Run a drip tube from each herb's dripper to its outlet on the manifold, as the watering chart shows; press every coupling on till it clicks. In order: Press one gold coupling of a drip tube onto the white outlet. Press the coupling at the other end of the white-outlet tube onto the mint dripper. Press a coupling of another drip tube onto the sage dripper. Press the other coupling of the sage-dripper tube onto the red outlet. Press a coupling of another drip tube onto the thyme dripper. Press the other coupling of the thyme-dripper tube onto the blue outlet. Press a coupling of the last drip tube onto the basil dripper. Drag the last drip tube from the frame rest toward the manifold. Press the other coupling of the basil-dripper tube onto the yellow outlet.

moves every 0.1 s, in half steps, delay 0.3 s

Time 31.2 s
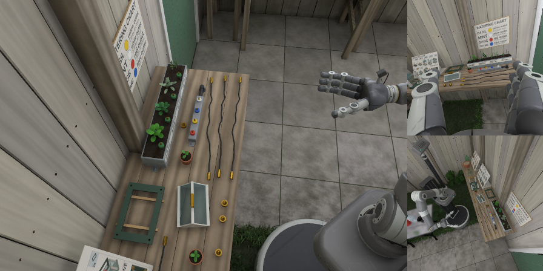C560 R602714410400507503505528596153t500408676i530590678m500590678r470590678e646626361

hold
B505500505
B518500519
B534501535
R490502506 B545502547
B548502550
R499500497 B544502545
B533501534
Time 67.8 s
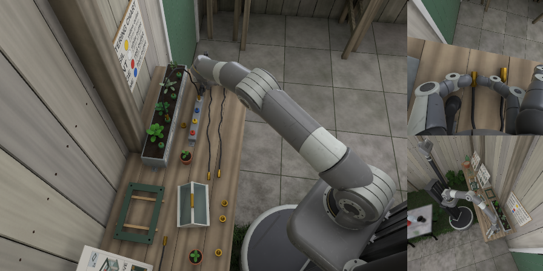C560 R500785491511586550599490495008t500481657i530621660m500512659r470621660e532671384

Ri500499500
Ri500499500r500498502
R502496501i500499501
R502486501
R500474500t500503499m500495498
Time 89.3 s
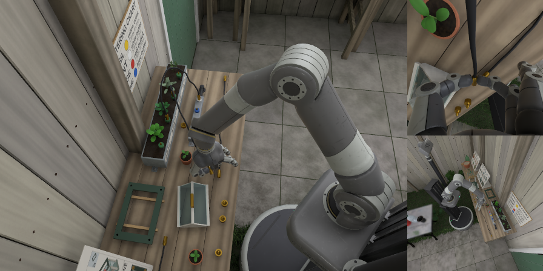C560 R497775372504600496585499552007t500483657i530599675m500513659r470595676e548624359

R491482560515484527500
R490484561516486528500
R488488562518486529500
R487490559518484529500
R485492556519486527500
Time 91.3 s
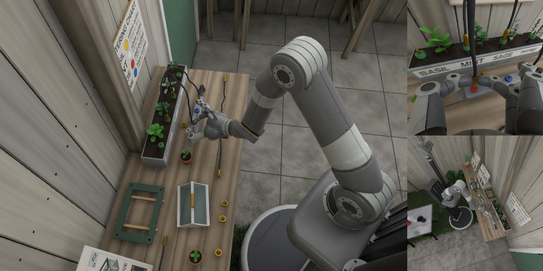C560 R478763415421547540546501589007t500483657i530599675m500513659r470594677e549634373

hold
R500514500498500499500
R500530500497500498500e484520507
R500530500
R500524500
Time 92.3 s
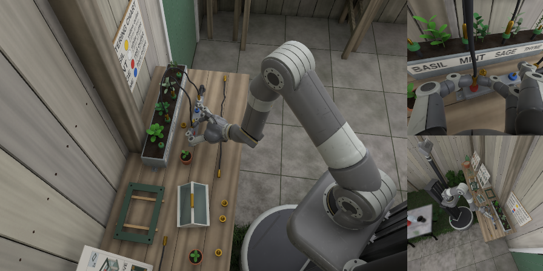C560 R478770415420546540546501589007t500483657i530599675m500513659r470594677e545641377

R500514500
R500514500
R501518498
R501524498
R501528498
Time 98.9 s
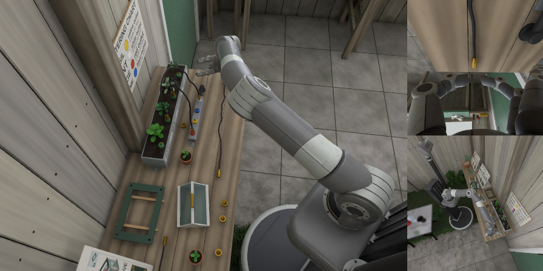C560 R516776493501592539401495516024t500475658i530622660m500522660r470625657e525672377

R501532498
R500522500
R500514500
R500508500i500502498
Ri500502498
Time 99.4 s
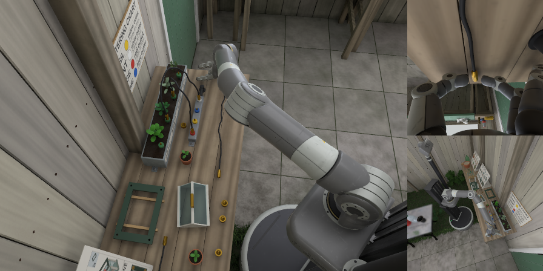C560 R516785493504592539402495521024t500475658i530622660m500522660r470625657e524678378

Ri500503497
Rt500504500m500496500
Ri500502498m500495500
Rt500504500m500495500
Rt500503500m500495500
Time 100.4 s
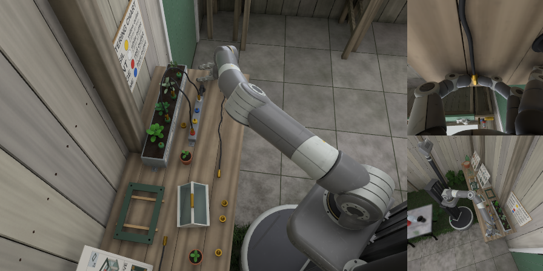C560 R516786493503592539402494521011t500481658i530623659m500514660r470625657e525678378

Rt500514492i500496503m500477484r500493506
R501504498t500519488i500493506m500471478r500493506
Ri500491507m500473480r500492506
Rt500520488i500490507m500471479r500492506
Ri500490508r500492506
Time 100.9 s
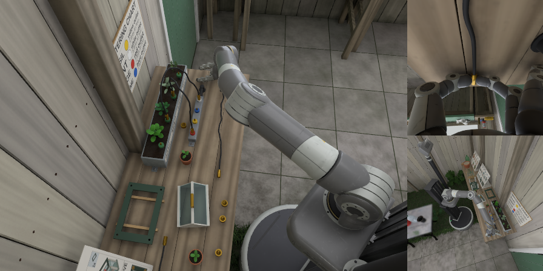C560 R516786493502592539403493521007t500482657i530620661m500512659r470619662e525678378

Ri500492506m500470478r500492505
R504504500r500492505
R504498500r500492505
R505488498i500492506r500492505
R504478500i500492506r500492504
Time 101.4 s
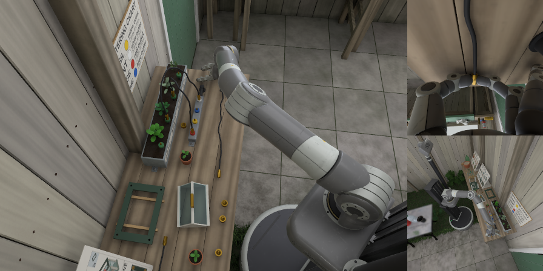C560 R515786493501592539403493521006t500483657i530619662m500512660r470607670e525678378

R502470501i500492505r500495502
R499466502500502500500t500516490i500492505m500473481r500496502
R500468504501504507500t500513492i500492505m500478485r500493503
R502474513501506514500t500510494i500492505m500483489r500492503
R504480518500508521500t500509495i500492504m500485491r500496502
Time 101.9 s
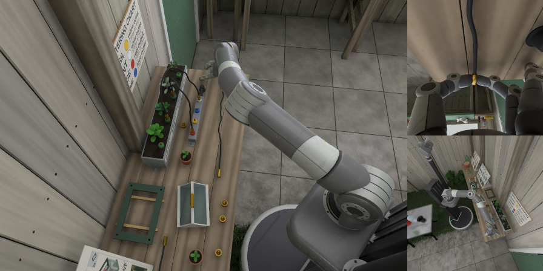C560 R516780493503592539402494521006t500483657i530609669m500512660r470597675e524676377

R504484521498512529500i500496502
R504486525497514533500m500483490r500502499
R503488527499514534500t500512493i500498501m500480487r500502499
R500490528498512536500t500514492i500498500m500477485
R501494526498512536500t500516490i500499500m500475482r500502499
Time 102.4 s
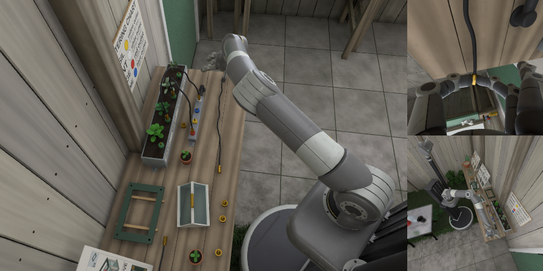C560 R516774497489591539407476530006t500483658i530599675m500512660r470592678e530668380

R500494528496514535500t500518489i500498500m500472480
R497496526495514534500t500519487i500498501m500470477
R495496525496514532500
R494494522494514531500
R491492520492512530500
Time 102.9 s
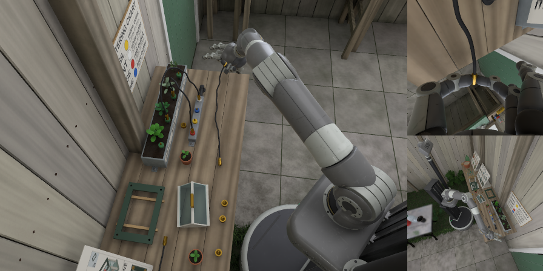C560 R516772505464584540426448543006t500483658i530596676m500512660r470594677e546664392

R487488515492512530500
R484486512490512529500
R480482507489512528500
R476482502487512527500t500517489i500499500m500472480
R471480498485512526500t500515491i500497501m500476484r500498501
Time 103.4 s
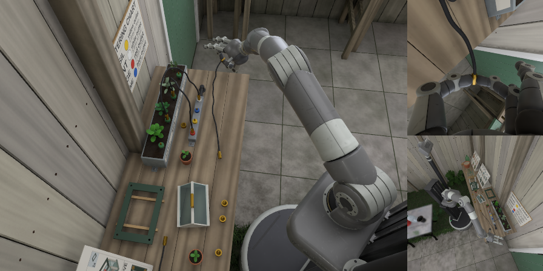C560 R512769510447575540449434555006t500483658i530595676m500512660r470594676e556665399

R470478492484510523500t500511493m500481488r500497501
R467478488483510522500t500509495m500485491r500498501
R462478483480510523500i500501500
R457476478478510522500r500501499
R455476474479508520500r500502499
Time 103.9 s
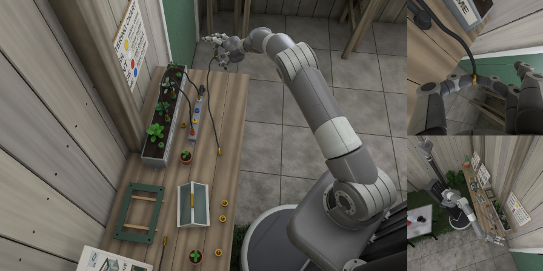C560 R504764509435566537472434570006t500483658i530592677m500512660r470592677e560664401

R455476470477508519500
R453476466476508518500
R449476464475506520500t500510494i500501499m500483490
R448476461475506520500
R450478462473506519500
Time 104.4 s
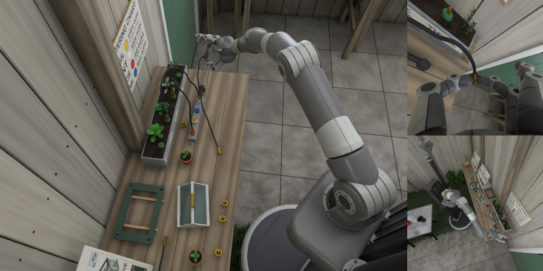C560 R491757501426560530491447584006t500483658i530594677m500512660r470594676e561661400

R449476460471506518500t500509495m500485491
R449480460471504518500
R451480461471504518500
R455480463471506518500
R457480462471504518500t500511493m500482488
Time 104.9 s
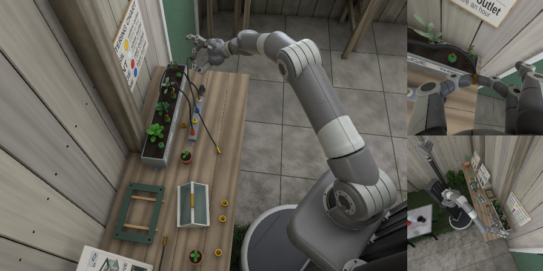C560 R477751490417552520504470595006t500483658i530595676m500512660r470594676e560659399

R461484467475504516500i500499501m500482489r500499500
R470488476479504513500t500510494m500483490
R478490483485502510500
R488494489492500507500r500501500
R494498494
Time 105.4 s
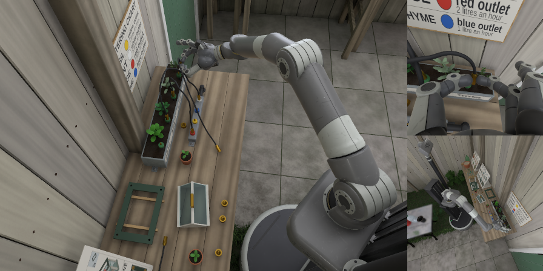C560 R465746481410543512512495599006t500483658i530594677m500512660r470593677e560659399

Ri500501499
hold
Rt500512493m500480488
R500502500499500502500i500499500
R500516500502500508500t500510494m500483490r500499500
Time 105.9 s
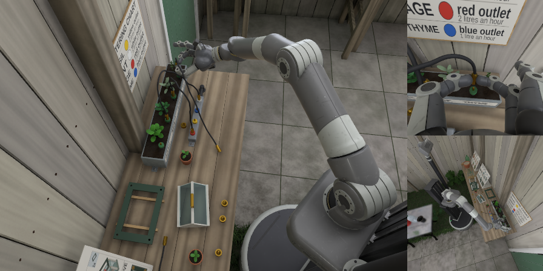C560 R464745480409540511512499599006t500483658i530594676m500512660r470594676e561660399

R500530500505500515500t500513493i500500501m500480488
R502532501503500511500t500512494m500482489
R502522501t500514492m500479486r500501500
R500514500i500499500m500479487r500500501
R501514498t500510494m500483490r500499500
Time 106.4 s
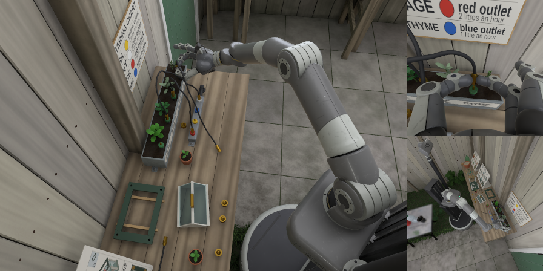C560 R464750480407534512512498599006t500483658i530595677m500512661r470593677e562665402

R500514500r500499500
R500512500
R500518500t500512494m500481489r500502499
R500526500500500500500t500514492i500501499m500478486
R500534500t500516491m500475484
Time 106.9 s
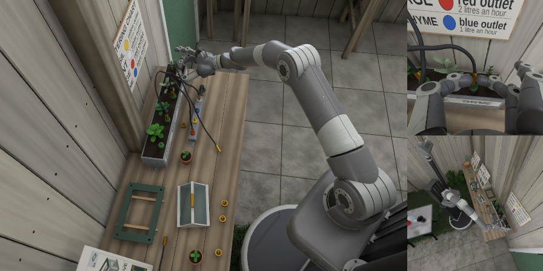C560 R464753480406533512512498599006t500483658i530593677m500512661r470593677e562668403

R500538500t500517489m500473481
R500538500t500519488m500470478
Rt500521487m500467476
Rt500521486
hold
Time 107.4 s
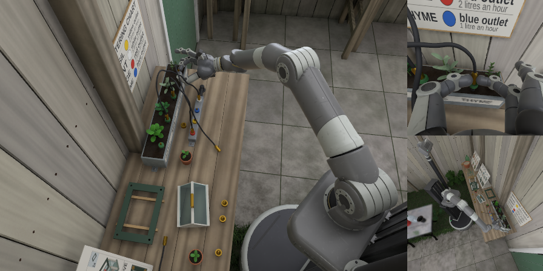C560 R464756480406532512511497599006t500483658i530594676m500512661r470594676e562671404

hold
hold
R500514500t500521487m500468476r500501500
R500502500t500515490i500508497m500476483r500508496
R498500499t500504497i500516491m500493494r500520489
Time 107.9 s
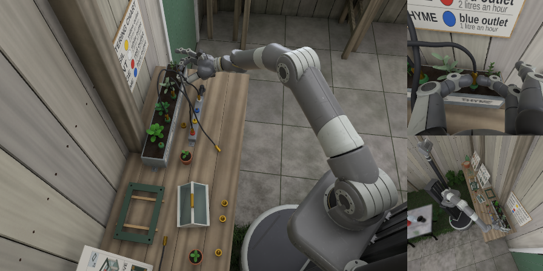C560 R464756480406532512511497599006t500483658i530594676m500512661r470594676e562671404

Rt500496500i500522487m500506499r500522487
Rt500494500m500508499r500520486
Ri500513491m500509500r500513489
Ri500510492m500505500r500508493
Rt500499500m500501500
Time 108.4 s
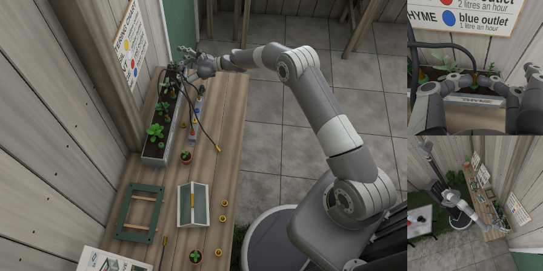C560 R464756480406533512512498599012t500481658i530615665m500516659r470617664e562669404

Rr500502499
hold
R502500501
R507498499
R515494497
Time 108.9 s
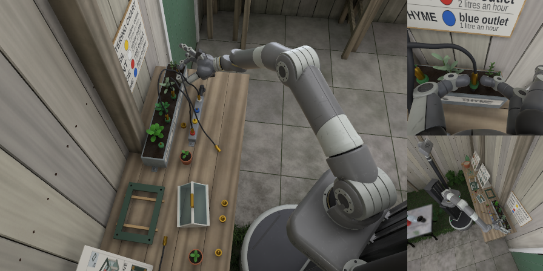C560 R464756480406533512511498599019t500478658i530625657m500520660r470625656e562669404

R527490497
R537488496t500497500m500503501
R550486494
R564486493t500497500
R576484492t500498500m500501500
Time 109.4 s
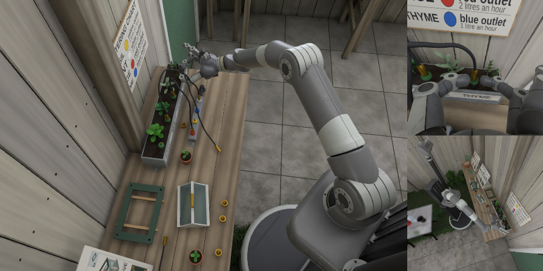C560 R469754479406533512512498599020t500478658i530625657m500520660r470625657e565666404

R582482489t500498500
R581486479498500499500t500499500
R577492470498504496500
R569498456494510490500t500501500
R561504441493516484500
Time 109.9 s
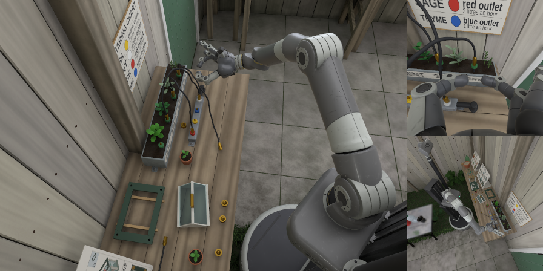C560 R490750476407534513513498599025t500474658i530625657m500523660r470625657e576655403

R552512421490520481500
R544518410490524478500e484422438
R540522405488524477500e476428433
R532524403488524477500
R523528403487524474500
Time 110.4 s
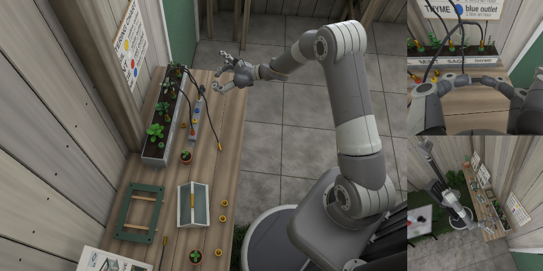C560 R506752458416547526530501595024t500475658i530625657m500523660r470625657e579635391

R516530403487522474500
R513530404485522473500
R510528409485520473500
R506526416485518473500
R503526421484518472500
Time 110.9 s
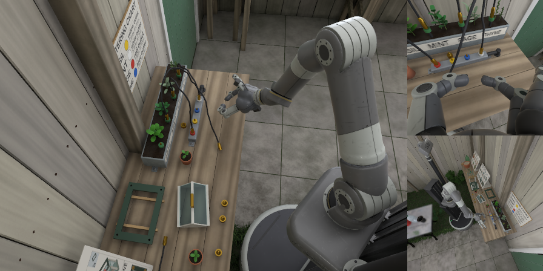C560 R513760432435568536551503586024t500475658i530625657m500523660r470625657e572621373

R503524426483518474500
R504520433483516474500
R502518444483512474500
R499516449481512473500
R494514458479510472500
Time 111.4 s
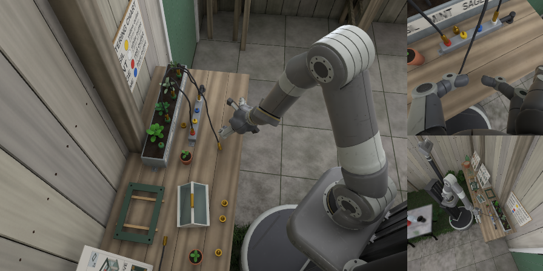C560 R516767412459585533565502576024t500475658i530625657m500523660r470625657e563616358

R491512467478510474500
R487510474478508474500
R483508481478508474500e501520539
R478508485476506473500e495528545
R478508490475506475500
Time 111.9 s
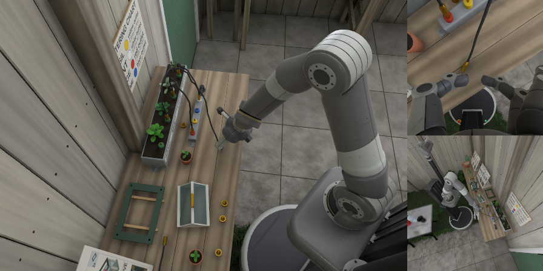C560 R515771400484597519573499569024t500475658i530625657m500523660r470625657e562616358

R477508492474506476500
R476506493474506476500
R480506495478504478500
R483506497482502483500
R489504499488502489500
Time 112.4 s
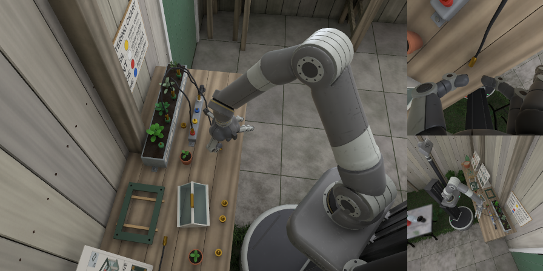C560 R510772397508600496576496565024t500475658i530625657m500523660r470625657e557625369

R493502501492502493500
hold
R498500499498500499500
hold
hold
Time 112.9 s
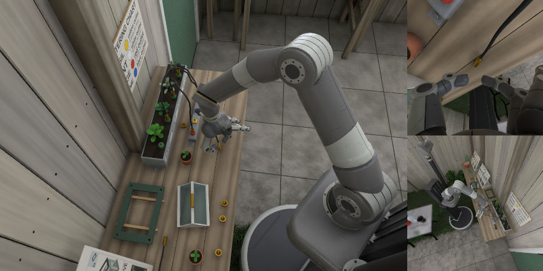C560 R508773396518597486577495564024t500475658i530625657m500523660r470625657e552632373

R501506503502508501500
R502512505503518502500
R502514505503526502500
R502514505505528503500
R501514507505528503500
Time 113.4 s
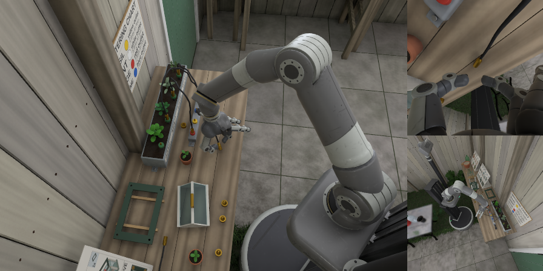C560 R508775397516598486581495558024t500475658i530625657m500523660r470625657e552632374

R501516507505528503500e502502505
R502518508506526501500e501504507
R502518508503522502500e497506505
R499522506502512501500e493512508
R498526508e491518511
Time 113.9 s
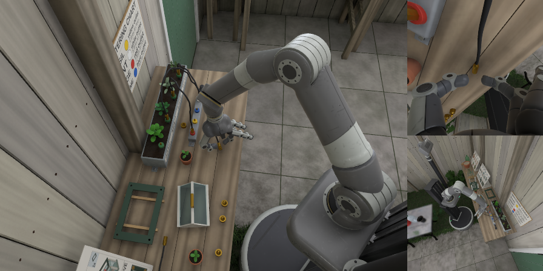C560 R508779399511599487594494535024t500475658i530625657m500523660r470625657e552633375

R498522508
R498514503
R500506500
hold
hold
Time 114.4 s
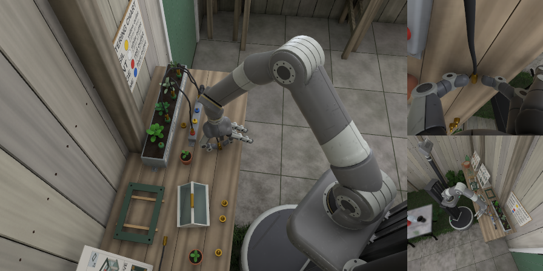C560 R507785400510599487595494529024t500475658i530625657m500523660r470625657e550637377

Rt500504500m500496500
Rt500505500m500495500
Rm500495500
Rt500504500m500495500
Rm500495500
Rt500503500m500495500
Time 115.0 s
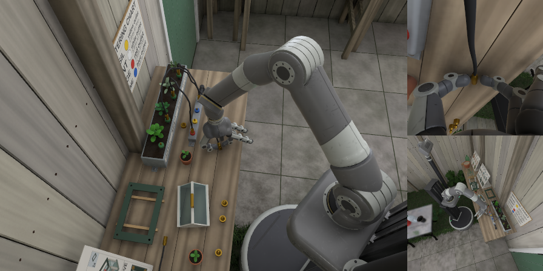C560 R507785400510599487595494530016t500479658i530625657m500518660r470625657e550637377

Rt500503500m500495500
Rt500503498i500499501m500494497r500499501
Rt500510493i500493506m500483488r500496504
Rt500517488m500473479r500493506
Rt500518488i500492506m500472479r500492507
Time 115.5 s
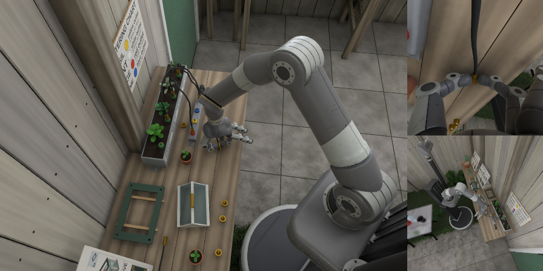C560 R508785400510599487595495530010t500482658i530625657m500514661r470625657e550637377

Rt500519488i500492506m500470479r500492506
Ri500492506r500492506
Ri500492505r500492506
Ri500492505r500492505
Ri500492505
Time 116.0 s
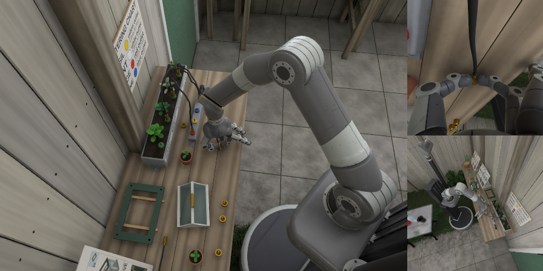C560 R507785400510599487595495530006t500483657i530613666m500512660r470614666e550637377

R500494500i500492505r500497502
R500488500i500492505r500495503
R501480498i500492504
R501472498r500497501
R500468500501498503500i500496502r500498501
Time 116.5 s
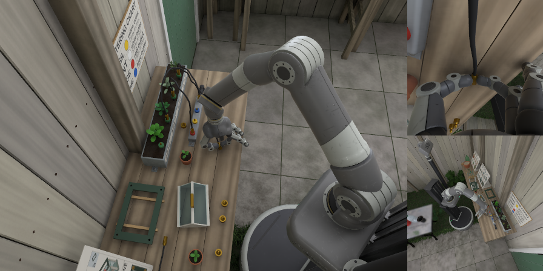C560 R507784400510599487595494530006t500483657i530604672m500512660r470607671e550637377

R499468506504496505500i500496502r500498501
R499472518508492509500r500496502
R498474529513488514500
R497478537517486519500
R495480545520484521500
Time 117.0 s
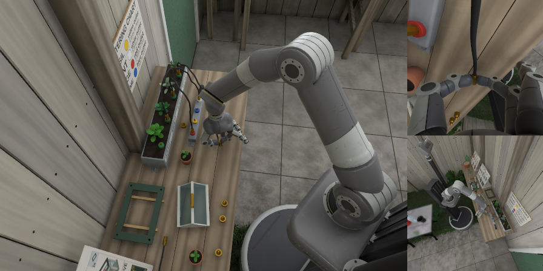C560 R507776401507599490595496532006t500483657i530596676m500512660r470601674e553631374

R494484547520482521500r500498501
R492488551522480522500
R491490552522480522500
R489492551522482522500
R486492549521482524500
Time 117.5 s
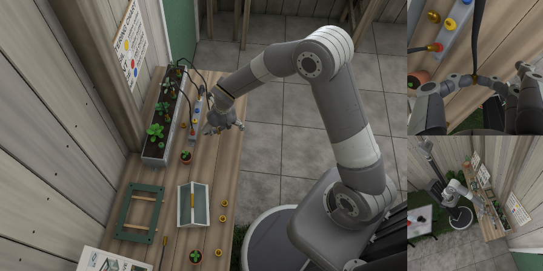C560 R505771415487599509587507548006t500483657i530595677m500512660r470597676e562624372

R485494547521482524500
R483494546524482523500
R482494540524482523500
R476494535521484524500
R474492534521484524500
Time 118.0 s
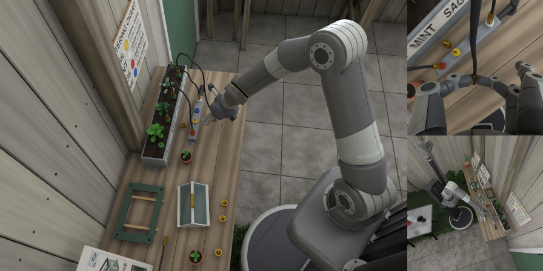C560 R501769429465590524575512565006t500483657i530595677m500512660r470597676e570625377

R473492531524482523500e508518523
R472492525524482523500
R470492520524482523500
R472492521524484523500
R471494518523484525500
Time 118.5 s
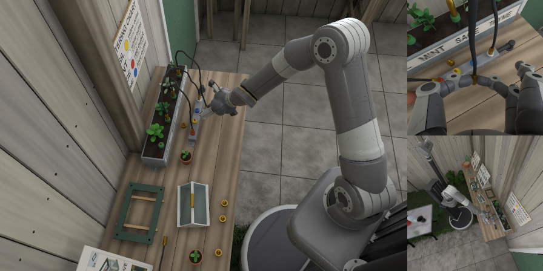C560 R494766437445576534562511578006t500483657i530595677m500512660r470597676e573629382

R473496515523484525500
R477496512520486521500
R481496510516488516500
R487498506512492511500
R493500505507496508500
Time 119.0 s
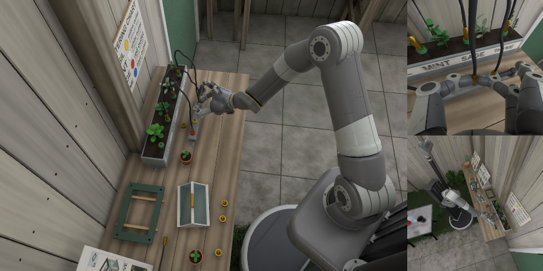C560 R485764443424553538546503589006t500483657i530595677m500512660r470597676e576639393

R497500501502498504500
hold
hold
R500500500
R499502502499500502500
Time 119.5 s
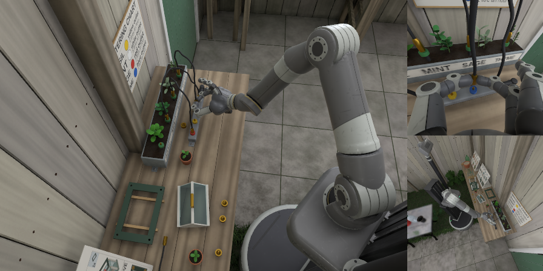C560 R483763444419546537542500591006t500483657i530595677m500512660r470597676e577643396

R500516500499502506500
R501530498497504510500
R500530500498502508500
R500522500
R501516498
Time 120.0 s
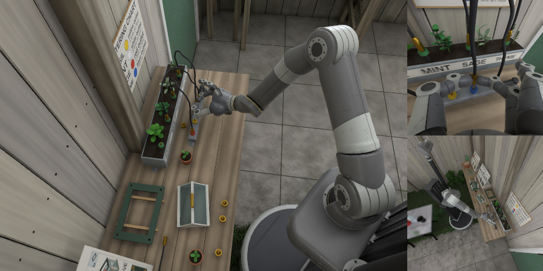C560 R483766444418543538543503590006t500483657i530595677m500512660r470597676e577647399

R501514498e492508502
R500512500
R498512499
R500518500
R498524499
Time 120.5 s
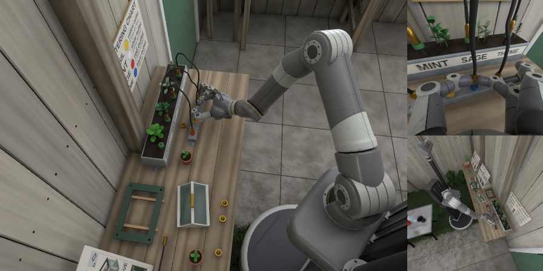C560 R483771444418542538543503590006t500483657i530595677m500512660r470597676e577652401

R500530500
R500534500
R500532500
hold
hold
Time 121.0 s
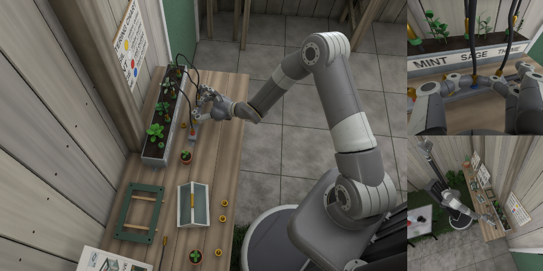C560 R483774444417541538543503590007t500483657i530595677m500513659r470597676e576655403

R500514500t500510495m500483491
R500504500t500501500m500499500
R500502500t500498500m500501500
Rt500497500m500503500
Rt500496500m500503500
Rt500495500i500509496m500506500r500508496
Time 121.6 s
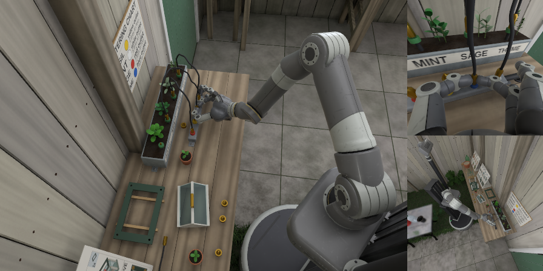C560 R483774444418542538543503590008t500482657i530595677m500513660r470597676e576654402

Ri500517491r500516491
Rt500498500i500517490r500521487
R501498498i500514491m500501500r500517487
R505496496t500500501i500511491r500512490
R513494494i500511491r500508493
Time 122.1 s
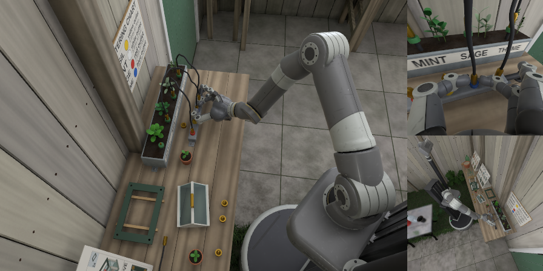C560 R483774444418542538543504590019t500477657i530606671m500519660r470608670e576654403

R524488491t500501500i500505496
R531484486t500498500i500503497m500503500
R532480477499498497500t500498500i500505496
R528480467498496492500i500504496r500501499e502456476
R523476456497494485500i500504496
